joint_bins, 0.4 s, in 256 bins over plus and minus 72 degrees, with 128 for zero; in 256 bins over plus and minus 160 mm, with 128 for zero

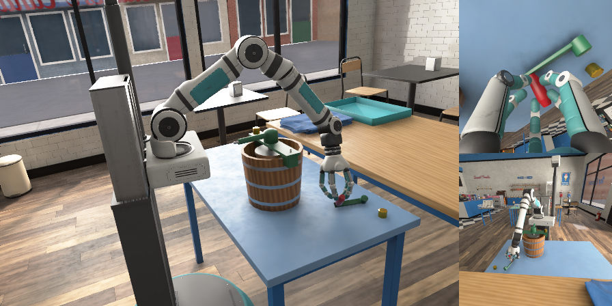R joints 4 50 92 -30 43 116, 624 -125 775, -4 -34 -94, -11 -93 34, 39, tips 0 -24 147, 23 -7 147, 18 23 148, -18 23 148, -23 -7 146. Torso joints 645. Base. Camera 38 -1109 1412, 18 91 -37, 97 -23 -10

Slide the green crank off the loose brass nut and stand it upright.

117 136 123 104 143 155 36 128 128 128 128 128 128 126 125 127 130 126 127 128 128 128 128 128 128 128
